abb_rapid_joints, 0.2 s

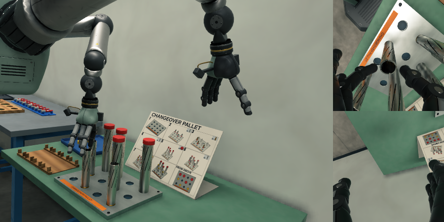R joints 144 64 -133 105 -74 10 37, 563 -426 425, 35 0 -94, 1 100 0, 126, tips 0 -75 145, 23 74 147, 0 74 147, -23 74 147. L joints 105 2 -119 126 -58 -4 74, 310 -3 182, 0 -1 -100, 71 70 -1, 37, tips 0 28 144, 23 -81 143, 0 -26 146, -23 -81 144. Torso joints 874. Base. Camera -34 -964 524, 57 80 -18, 82 -56 12
T_ROB_R: MoveAbsJ [143.7,64.0,-133.2,104.5,-74.1,10.3,37.0], vmax, fine, tool0;
T_ROB_R: g_MoveTo 126.1;
T_ROB_R: Set_thumb [0.0,-75.3,145.1];
T_ROB_R: Set_index [23.0,73.7,146.7];
T_ROB_R: Set_middle [0.0,73.7,146.7];
T_ROB_R: Set_ring [-23.0,73.7,146.7];
T_ROB_L: MoveAbsJ [104.7,1.8,-118.9,126.2,-57.8,-4.2,74.0], vmax, fine, tool0;
T_ROB_L: g_MoveTo 36.8;
T_ROB_L: Set_thumb [0.0,28.3,144.5];
T_ROB_L: Set_index [23.0,-81.4,143.2];
T_ROB_L: Set_middle [0.0,-26.3,146.1];
T_ROB_L: Set_ring [-23.0,-81.4,143.8];
Set_torso [873.6];
Set_base [0.0,0.0,0.0];

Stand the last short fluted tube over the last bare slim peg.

T_ROB_R: MoveAbsJ [143.6,63.8,-133.2,104.5,-74.1,10.3,37.1], vmax, fine, tool0;
T_ROB_R: Set_index [23.0,73.6,146.8];
T_ROB_R: Set_middle [0.0,73.6,146.8];
T_ROB_L: MoveAbsJ [108.1,6.7,-117.2,129.4,-58.8,-1.3,72.6], vmax, fine, tool0;
T_ROB_L: g_MoveTo 46.3;
T_ROB_L: Set_thumb [0.0,33.7,144.4];
T_ROB_L: Set_index [23.0,-95.2,134.5];
T_ROB_L: Set_middle [0.0,-30.9,146.0];
T_ROB_L: Set_ring [-23.0,-98.1,132.7];
Set_base [-0.1,-0.2,0.0];
